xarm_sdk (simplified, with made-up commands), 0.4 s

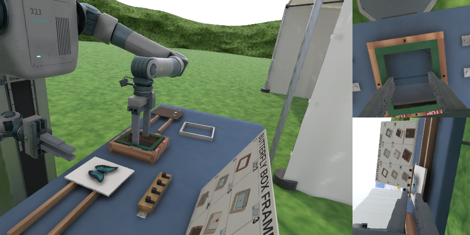R 313 -159 54, 99 -6 -13, -13 1 -99, 16. L 444 55 48, 2 -3 -100, 0 100 -3, 71. Base. Camera 769 -613 434, -26 89 -37, 94 32 10
right.set_servo_cartesian([312.9, -159.2, 54.1, -97.2, 0.1, -93.4])
right.set_gripper_position(106)
left.set_servo_cartesian([444.2, 54.5, 47.8, -178.5, 1.0, 179.8])
left.set_gripper_position(475)
base.move(0.0, 0.0, 0.0)

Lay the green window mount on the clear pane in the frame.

right.set_servo_cartesian([313.0, -159.2, 54.0, -97.2, 0.1, -93.4])
left.set_servo_cartesian([445.0, 53.5, 32.2, -179.9, 0.3, 179.8])
left.set_gripper_position(496)
base.move(0.1, 0.0, 0.0)
